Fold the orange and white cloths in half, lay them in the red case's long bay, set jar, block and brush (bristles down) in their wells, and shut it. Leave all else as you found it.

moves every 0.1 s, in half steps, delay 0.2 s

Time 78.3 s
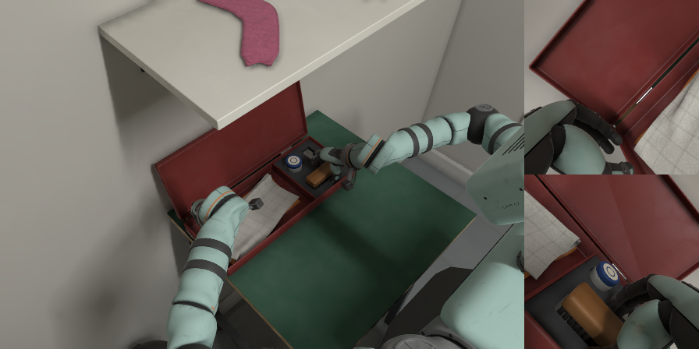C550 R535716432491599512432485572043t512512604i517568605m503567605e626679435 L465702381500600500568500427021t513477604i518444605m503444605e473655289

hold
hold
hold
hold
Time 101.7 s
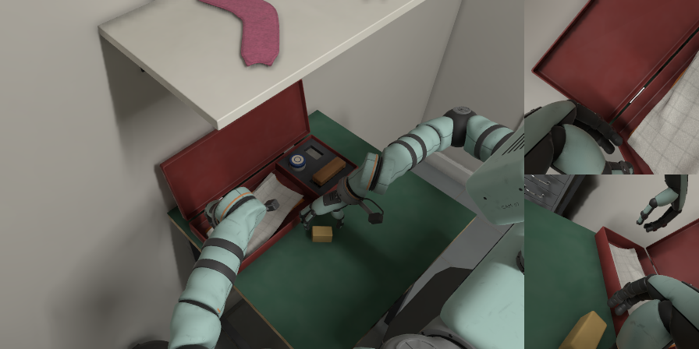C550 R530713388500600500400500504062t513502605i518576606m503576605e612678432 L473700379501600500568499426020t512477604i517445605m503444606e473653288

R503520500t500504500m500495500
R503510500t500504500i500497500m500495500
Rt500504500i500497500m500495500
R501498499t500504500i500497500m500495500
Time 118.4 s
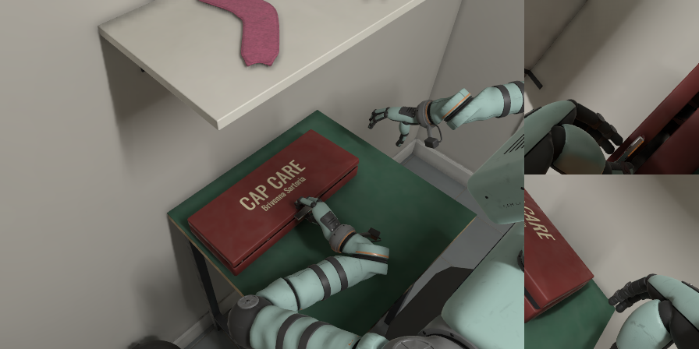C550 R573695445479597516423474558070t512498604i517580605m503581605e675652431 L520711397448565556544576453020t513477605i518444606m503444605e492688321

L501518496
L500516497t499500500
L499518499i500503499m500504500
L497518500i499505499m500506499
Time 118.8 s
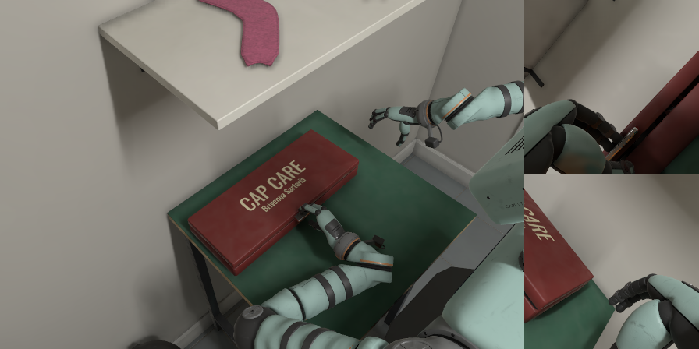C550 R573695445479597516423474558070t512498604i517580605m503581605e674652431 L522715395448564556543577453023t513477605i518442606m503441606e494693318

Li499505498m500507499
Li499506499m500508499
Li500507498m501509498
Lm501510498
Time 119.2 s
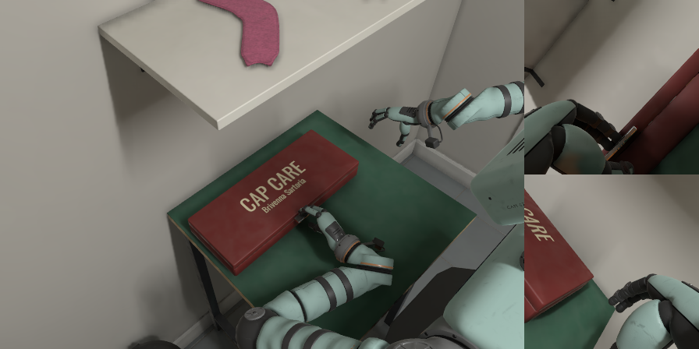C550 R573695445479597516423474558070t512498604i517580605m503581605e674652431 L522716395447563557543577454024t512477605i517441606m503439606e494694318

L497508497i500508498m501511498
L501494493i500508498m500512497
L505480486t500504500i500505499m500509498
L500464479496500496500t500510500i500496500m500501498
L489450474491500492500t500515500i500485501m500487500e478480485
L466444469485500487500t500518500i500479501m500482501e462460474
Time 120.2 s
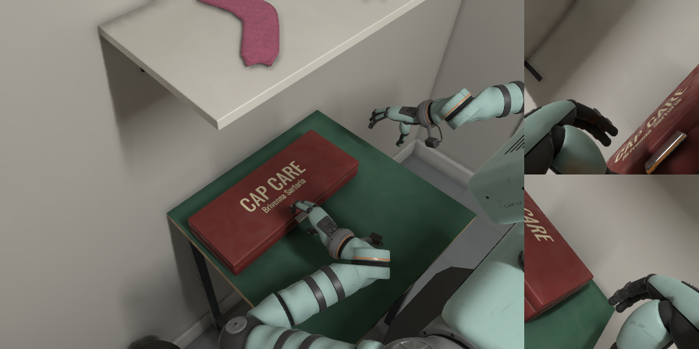C550 R573695445479597516423474558070t512498604i517580605m503581605e675652431 L516704387455575549550566445055t512496605i518426606m503430605e486687310

L450450468481500483500
L462460476485500487500m500499500
L475472483491498489500
L487484491
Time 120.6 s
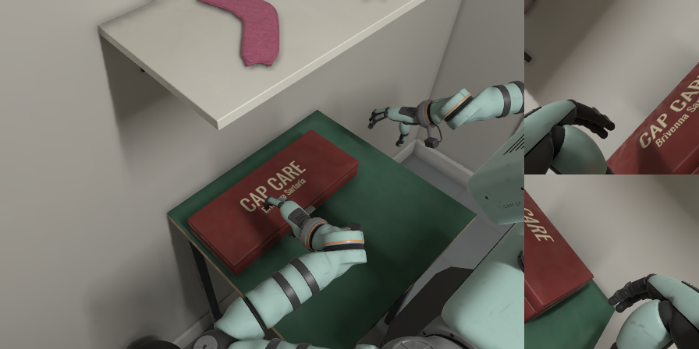C550 R573695445479597516423474558070t512498604i517580605m503581605e675652431 L504693380467588535559548435070t512502605i518419606m504420605e477672299

L497494497499500499500
hold
hold
hold
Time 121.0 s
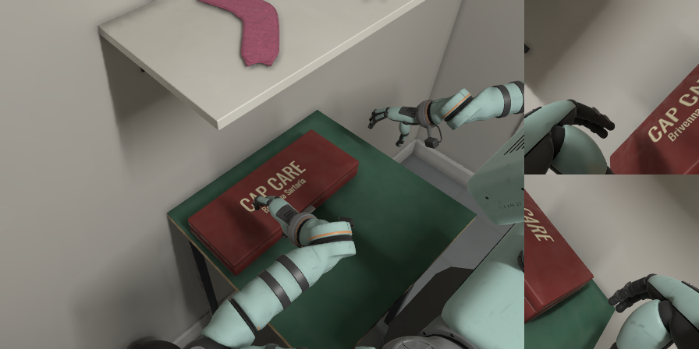C550 R573695445479597516423474558070t512498604i517580605m503581605e675652431 L501690377472591531562542433070t512502605i518419606m504419606e475667295

hold
hold
hold
hold
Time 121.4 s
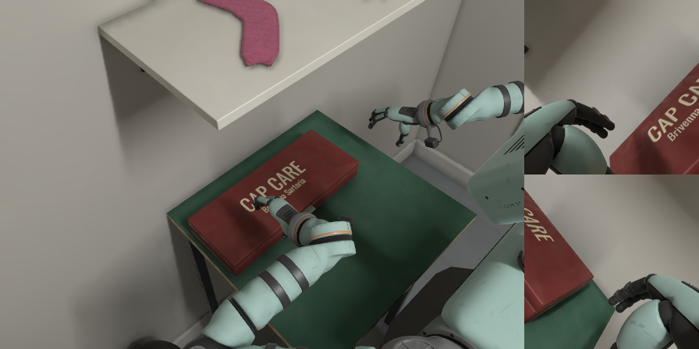C550 R573695445479597516423474558070t512498604i517580605m503581605e674652431 L501690378472591531562542433070t512502605i518419606m504419606e475667295

hold
hold
hold
hold
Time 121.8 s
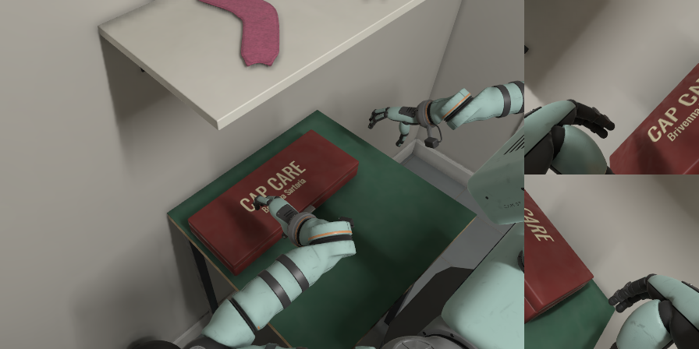C550 R573695445479597516423474558070t512498604i517580605m503581605e674652431 L501690378472591531562542433070t512502605i518419606m504419606e475667295

done
